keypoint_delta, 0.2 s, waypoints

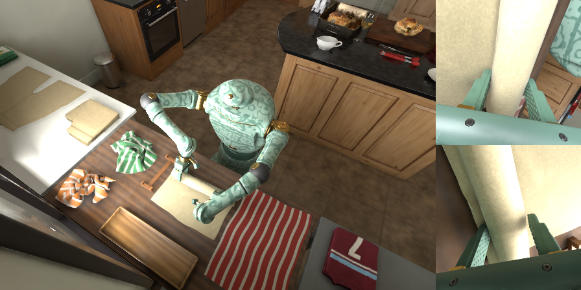R -168 1084 570, -16 94 -30, -46 -34 -82, 54. L 36 1086 451, 37 69 63, 32 -73 61, 46. Base. Camera 1920, 1 81 58, 100 -2 0

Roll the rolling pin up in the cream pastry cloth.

R500500500493495487506504511 L500502500498506493504492505 B500500500
